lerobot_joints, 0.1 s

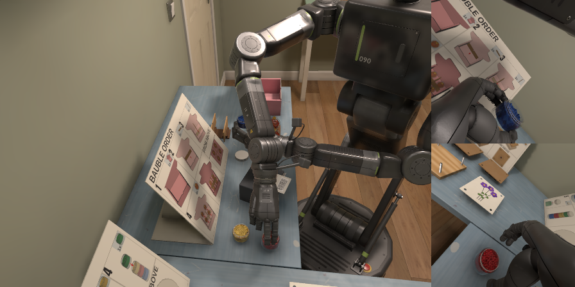R joints 87 14 -122 71 75 -25 35, 567 -6 75, 0 0 -100, 78 63 0, 69, tips 15 5 124, 23 89 126, 7 88 125, -10 40 66, -21 39 59. L joints 32 1 -65 79 108 -13 11, 364 -275 189, -38 -93 -1, -93 38 0, 46, tips 15 -14 124, 23 -74 126, 6 -74 125, -10 -38 58, -22 -42 51. Torso joints 393. Base. Camera 999 294 829, -50 -58 -64, -71 70 -7
{"right_j1.pos": 87.0, "right_j2.pos": 14.0, "right_j3.pos": -121.6, "right_j4.pos": 71.1, "right_j5.pos": 74.8, "right_j6.pos": -24.6, "right_j7.pos": 35.0, "right_grip.pos": 72, "right_thumb_x.pos": 14.7, "right_thumb_y.pos": 4.9, "right_thumb_z.pos": 124.4, "right_index_x.pos": 23.5, "right_index_y.pos": 89.1, "right_index_z.pos": 125.7, "right_middle_x.pos": 6.6, "right_middle_y.pos": 88.4, "right_middle_z.pos": 125.5, "right_ring_x.pos": -9.7, "right_ring_y.pos": 40.2, "right_ring_z.pos": 66.2, "right_little_x.pos": -21.0, "right_little_y.pos": 39.3, "right_little_z.pos": 59.4, "left_j1.pos": 32.3, "left_j2.pos": 0.9, "left_j3.pos": -65.3, "left_j4.pos": 78.7, "left_j5.pos": 108.2, "left_j6.pos": -12.8, "left_j7.pos": 11.0, "left_grip.pos": 47, "left_thumb_x.pos": 14.8, "left_thumb_y.pos": -13.8, "left_thumb_z.pos": 124.3, "left_index_x.pos": 23.3, "left_index_y.pos": -74.5, "left_index_z.pos": 125.5, "left_middle_x.pos": 6.1, "left_middle_y.pos": -74.3, "left_middle_z.pos": 125.3, "left_ring_x.pos": -10.0, "left_ring_y.pos": -37.9, "left_ring_z.pos": 58.4, "left_little_x.pos": -21.9, "left_little_y.pos": -42.1, "left_little_z.pos": 50.9, "t1.pos": 392.7, "forward.pos": 0.0, "left.pos": 0.0, "turn_left.pos": 0.0}

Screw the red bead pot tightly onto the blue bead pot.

{"right_j1.pos": 83.2, "right_j2.pos": 12.3, "right_j3.pos": -120.8, "right_j4.pos": 66.9, "right_j5.pos": 73.6, "right_j6.pos": -23.4, "right_j7.pos": 33.9, "right_grip.pos": 71, "right_thumb_x.pos": 15.7, "right_thumb_y.pos": 8.2, "right_thumb_z.pos": 124.4, "right_index_x.pos": 23.5, "right_index_y.pos": 88.2, "right_index_z.pos": 125.7, "right_middle_x.pos": 6.1, "right_middle_y.pos": 86.6, "right_middle_z.pos": 125.0, "right_ring_x.pos": -9.8, "right_ring_y.pos": 40.2, "right_ring_z.pos": 66.2, "right_little_x.pos": -20.7, "right_little_y.pos": 39.3, "right_little_z.pos": 59.5, "left_j1.pos": 32.2, "left_j2.pos": 0.9, "left_j3.pos": -65.3, "left_j4.pos": 78.8, "left_j5.pos": 108.2, "left_j6.pos": -12.8, "left_j7.pos": 11.0, "left_grip.pos": 32, "left_thumb_x.pos": 17.0, "left_thumb_y.pos": -41.5, "left_thumb_z.pos": 118.2, "left_index_x.pos": 22.4, "left_index_y.pos": -60.5, "left_index_z.pos": 122.5, "left_middle_x.pos": 5.8, "left_middle_y.pos": -60.3, "left_middle_z.pos": 120.7, "left_ring_x.pos": -10.2, "left_ring_y.pos": -37.8, "left_ring_z.pos": 58.5, "left_little_x.pos": -21.4, "left_little_y.pos": -41.5, "left_little_z.pos": 51.0, "t1.pos": 392.8, "forward.pos": 0.0, "left.pos": 0.2, "turn_left.pos": 0.0}
